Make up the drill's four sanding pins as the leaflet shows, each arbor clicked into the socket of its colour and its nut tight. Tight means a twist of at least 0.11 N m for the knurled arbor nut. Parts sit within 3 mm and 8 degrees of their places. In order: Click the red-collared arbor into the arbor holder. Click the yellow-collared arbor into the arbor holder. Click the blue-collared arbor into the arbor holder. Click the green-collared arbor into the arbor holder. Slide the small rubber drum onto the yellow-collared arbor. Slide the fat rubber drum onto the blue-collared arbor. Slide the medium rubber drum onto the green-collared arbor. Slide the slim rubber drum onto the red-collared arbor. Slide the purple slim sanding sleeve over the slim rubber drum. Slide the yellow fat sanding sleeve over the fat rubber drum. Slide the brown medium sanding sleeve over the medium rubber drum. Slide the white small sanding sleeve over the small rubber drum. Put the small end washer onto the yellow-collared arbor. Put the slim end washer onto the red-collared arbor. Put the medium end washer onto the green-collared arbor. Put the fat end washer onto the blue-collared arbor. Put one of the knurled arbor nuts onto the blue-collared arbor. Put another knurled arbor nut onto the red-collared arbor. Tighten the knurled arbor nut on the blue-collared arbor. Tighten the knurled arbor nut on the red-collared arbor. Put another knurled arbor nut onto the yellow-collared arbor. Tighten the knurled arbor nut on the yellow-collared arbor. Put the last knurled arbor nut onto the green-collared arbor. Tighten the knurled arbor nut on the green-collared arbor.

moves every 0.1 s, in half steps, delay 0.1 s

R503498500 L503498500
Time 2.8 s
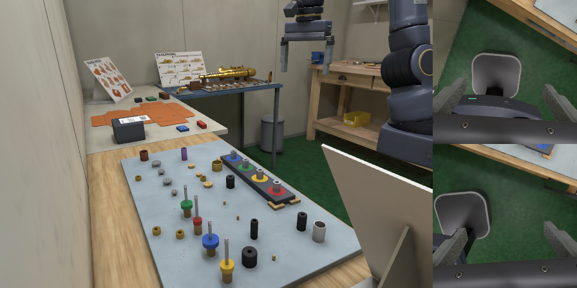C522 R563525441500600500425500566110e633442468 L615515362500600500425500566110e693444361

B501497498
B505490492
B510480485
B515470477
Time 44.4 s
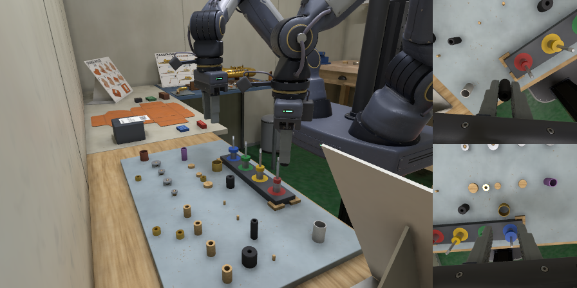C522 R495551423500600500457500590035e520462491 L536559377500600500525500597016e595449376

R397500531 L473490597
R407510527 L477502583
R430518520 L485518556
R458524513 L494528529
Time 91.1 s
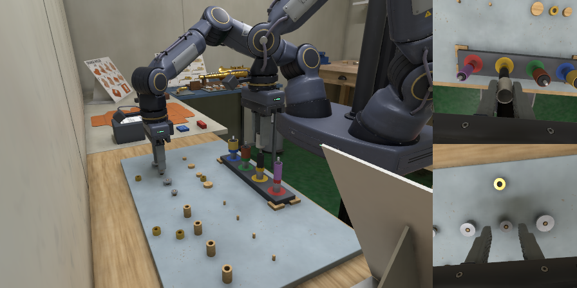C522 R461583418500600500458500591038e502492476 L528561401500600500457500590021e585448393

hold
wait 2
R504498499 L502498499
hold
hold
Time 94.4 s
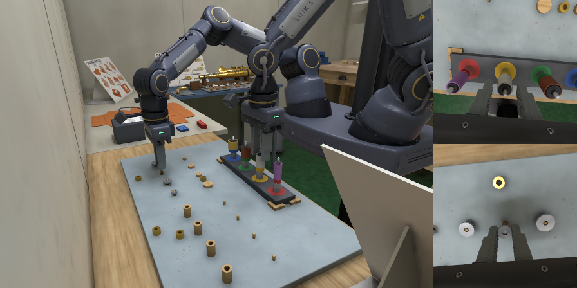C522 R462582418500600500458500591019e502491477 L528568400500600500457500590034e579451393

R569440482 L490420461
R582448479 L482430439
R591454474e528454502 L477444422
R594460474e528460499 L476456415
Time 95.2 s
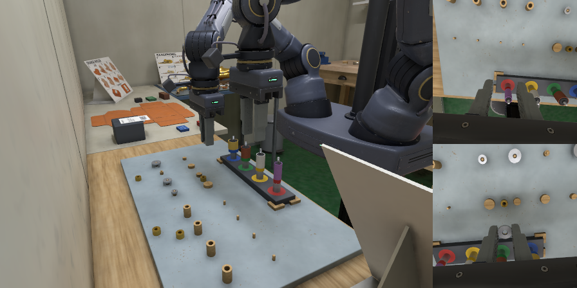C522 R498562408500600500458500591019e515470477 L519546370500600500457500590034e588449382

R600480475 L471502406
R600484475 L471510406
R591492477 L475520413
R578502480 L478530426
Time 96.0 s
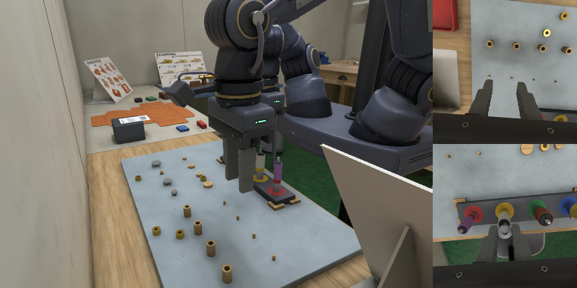C522 R528562400500600500458500591019e526463468 L510554340501600500457500590034e575462370

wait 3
L501498502
hold
R500498503
L501498504
hold
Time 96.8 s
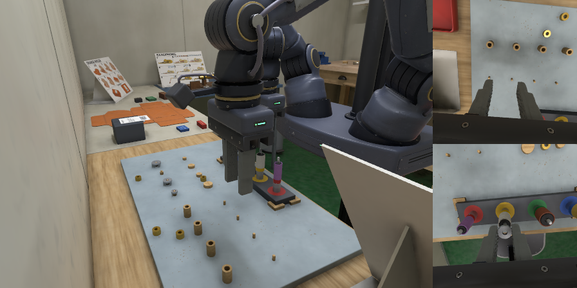C522 R528563400500600500458500591019e526464468 L510555340500600500457500590034e575462370

hold
hold
R501504502
R501510502e492510497
R501514502e490512495 L501498502
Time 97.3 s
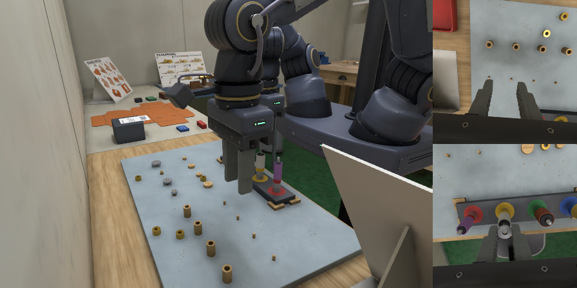C522 R528563400500600500458500591019e526464468 L510555341500600500457500590034e575462370

R501514502
R501514502
R501514502
R501512502
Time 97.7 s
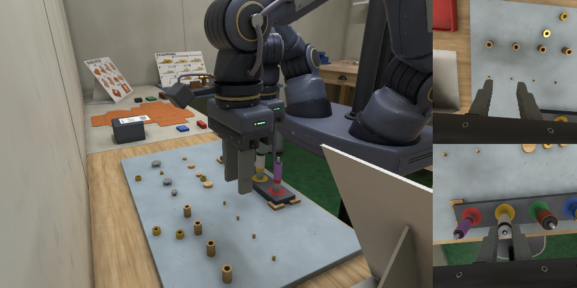C522 R528566400500600500458500591019e525465467 L510555341500600500457500590034e575463370

R500508503
R500504503
hold
hold
R501500502500500500515
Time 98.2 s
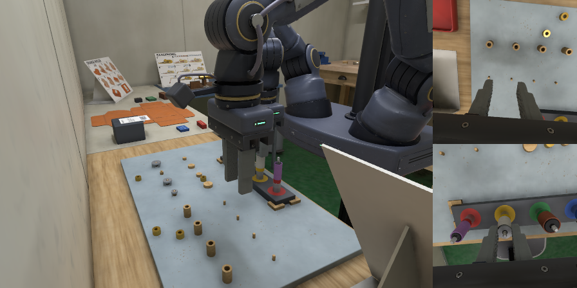C522 R528568400500600500458500591019e524466466 L510555341500600500457500590034e575463370

hold
hold
hold
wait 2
R496490501
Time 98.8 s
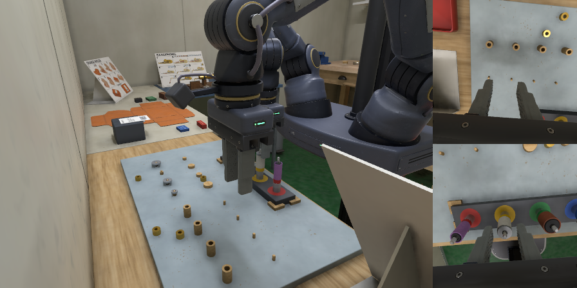C522 R528568400500600500458500591034e524466466 L510555341500600500457500590034e575463370

R487472500
R466466495
R438476490
R415492484
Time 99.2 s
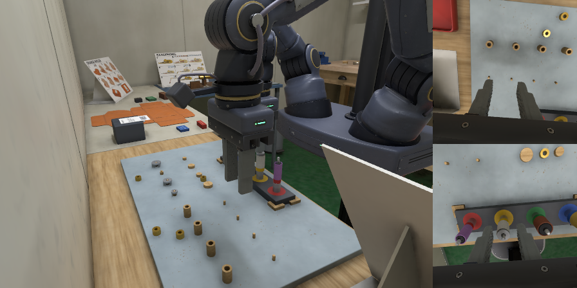C522 R523563399500600500458500591034e524466468 L510554341500600500457500590034e575462370

R402506482
R402518482e463550485
R399526481e463558482
R402532482e466562476
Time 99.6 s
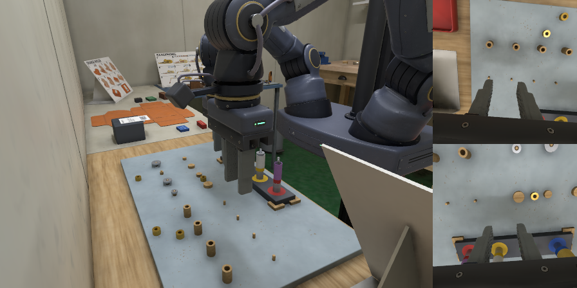C522 R502566395501600500458500591034e518473466 L510554340500600500457500590034e575462370

R403538483e471568472
R409542483
R420546484
R437548488
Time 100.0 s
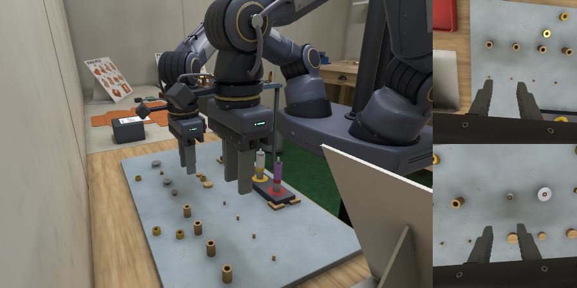C522 R482574391501600500458500591034e511487460 L510555341500600500457500590034e575462370

R466544495
R486532499
R497512500498498501500
R500500500
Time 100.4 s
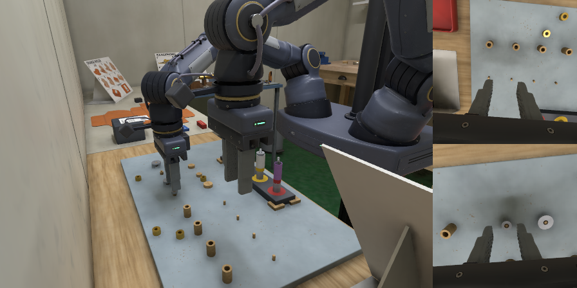C522 R475583390501600500457500590034e509498455 L510555341500600500457500590034e575462370

hold
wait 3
R504498502
hold
hold
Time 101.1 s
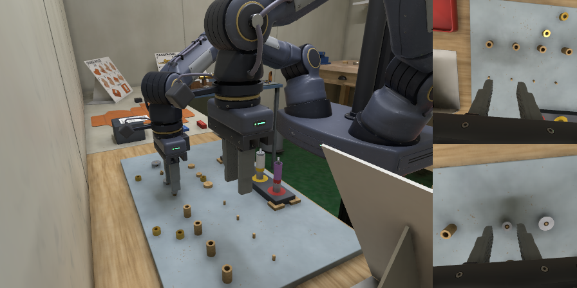C522 R475583389500600500457500590034e509498455 L510555341500600500457500590034e575462370

hold
R500478503500500500496
R501464504
R502488506
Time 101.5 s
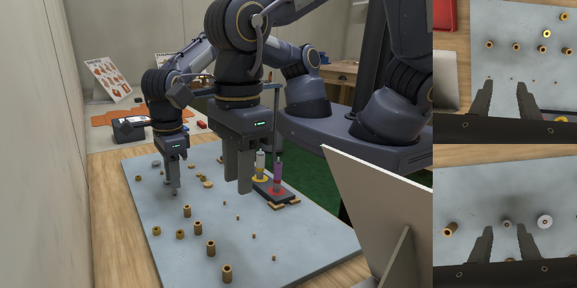C522 R475580389500600500457500590034e509497456 L510555341500600500457500590034e575462370

R502526506
R500546506
R501544504
R503528503
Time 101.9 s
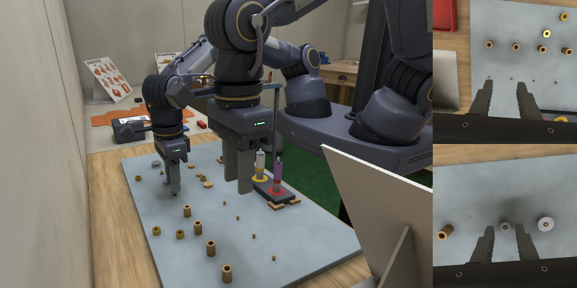C522 R475585390500600500457500590030e509498456 L510555341500600500457500590034e575462370

hold
hold
hold
R500498503498500501470
hold
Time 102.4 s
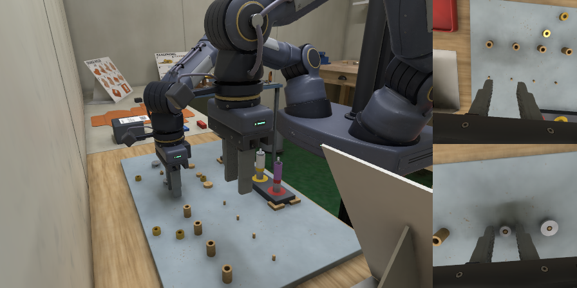C522 R475588390500600500457500590030e509500455 L510555341500600500457500590034e575462370

hold
hold
hold
hold
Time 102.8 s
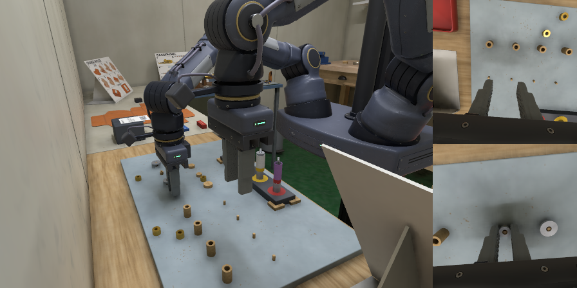C522 R475588390500600499457501590015e508500456 L510555341500600500457500590034e575462370

R503486500
R503464500
R517444501
R541432499e509456511
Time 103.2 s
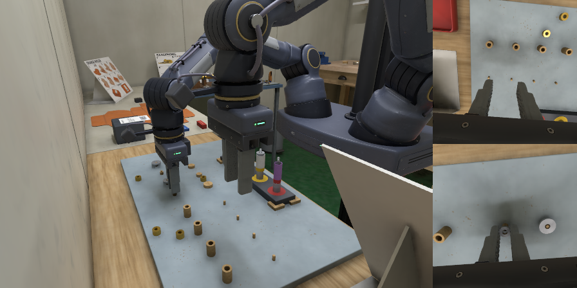C522 R475584390500600499457500590014e509498456 L510555341500600500457500590034e575462370

R564430495
R584436493502500499500
R593448494
R601452492
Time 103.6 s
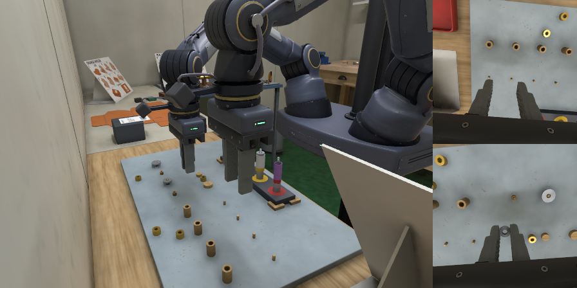C522 R487571389500600500457500590014e513486459 L510555341500600500457500590034e575462370

R601460492
R604464492
R607468492e531466497
R604474492e530472492
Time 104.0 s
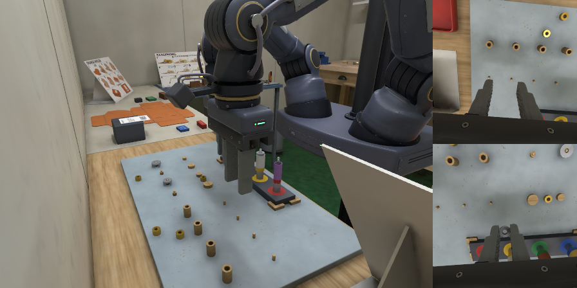C522 R509562387500600500457500590014e521474459 L510555341500600500457500590034e575462370

R600482493e532476488
R593490494e531482484
R571504497e521492485
R546520498e510502484
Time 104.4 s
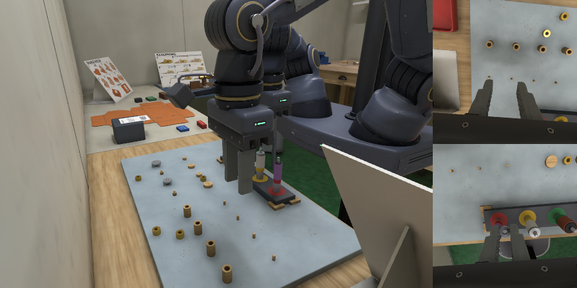C522 R530558385500600500457500590014e528468458 L510555340500600500457500590034e575463370

R521522500e502508487
Re499506493
hold
R500498503
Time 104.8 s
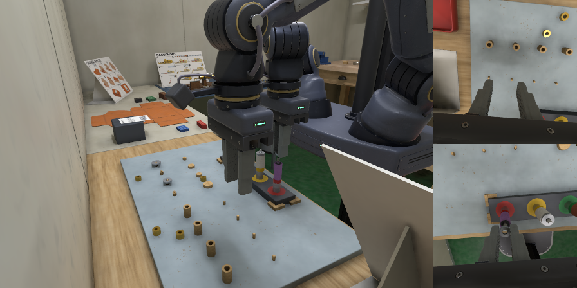C522 R536561385500600500457500590014e529469455 L510555340500600500457500590034e575463370

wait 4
R500500503
hold
hold
hold
R501502502
R501508502
